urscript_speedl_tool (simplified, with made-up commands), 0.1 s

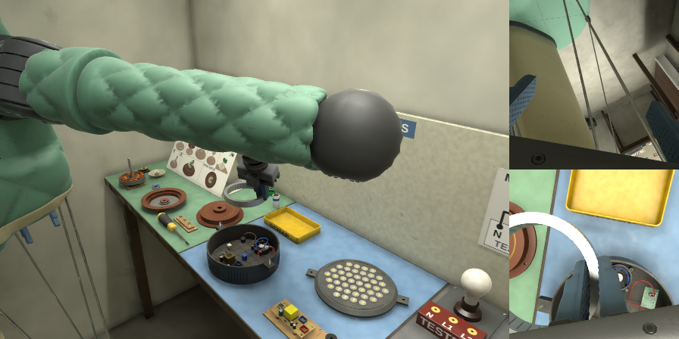R 12 510 957, 12 94 32, 88 4 -47, 10. L -745 686 1053, 48 74 -47, 86 -50 9, 110. Base. Camera 679, -1 41 91, 100 2 0

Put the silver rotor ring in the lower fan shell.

right: speedl(in_tool([0.085, -0.211, 0.042, 0.11, -0.03, -0.42]), a=5)
right: rq_move(254)
left: speedl(in_tool([0.000, 0.000, 0.000, 0.00, 0.00, 0.00]), a=5)
left: rq_move(0)
set_base([0.000, 0.000, 0.00])
